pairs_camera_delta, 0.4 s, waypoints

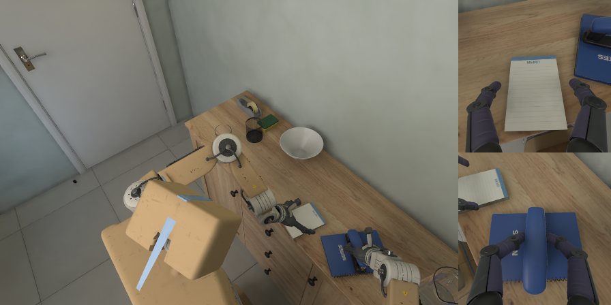R 446 324 1090, 5 5 100, 100 -6 -5, 29, tips 0 -22 146, 0 24 146. L 281 248 1203, 70 21 68, 39 68 -62, 118, tips 0 68 146, 0 -67 147. Camera 1131, -8 -65 -76

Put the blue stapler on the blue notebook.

R: position x=+0 y=-1 z=+1 grip=-15 thumb thumb_x=+0 thumb_y=+17 thumb_z=-6 index index_x=+0 index_y=-25 index_z=-9 | L: position x=+1 y=-1 z=+1 grip=+1 thumb thumb_x=+0 thumb_y=-1 thumb_z=+0 index index_x=+0 index_y=+0 index_z=+0
